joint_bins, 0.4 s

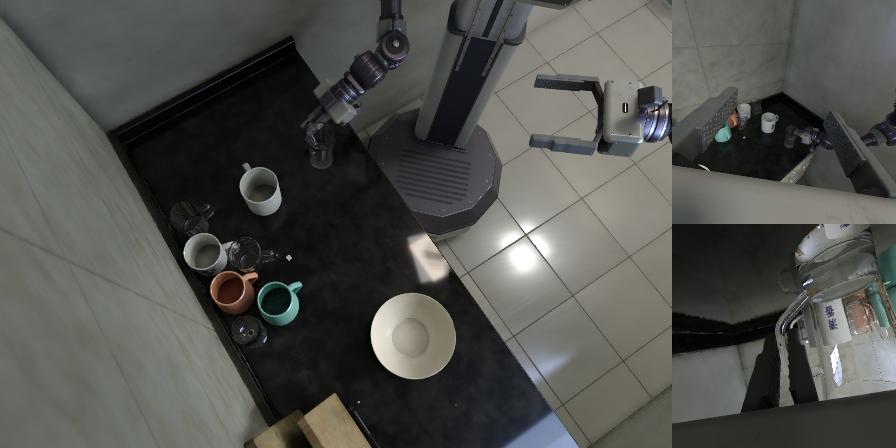R joints -32 13 -11 108 51 -26 19, 312 -413 73, 62 -60 -51, 70 71 1, 10. L joints 57 47 -30 123 -50 24 -102, 438 28 572, 2 -99 -15, -99 0 -12, 104. Torso joints 915. Camera 912 -193 1304, -29 -6 -95, -22 98 0

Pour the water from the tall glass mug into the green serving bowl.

130 127 129 144 132 116 112 1 128 128 128 128 128 128 128 255 128
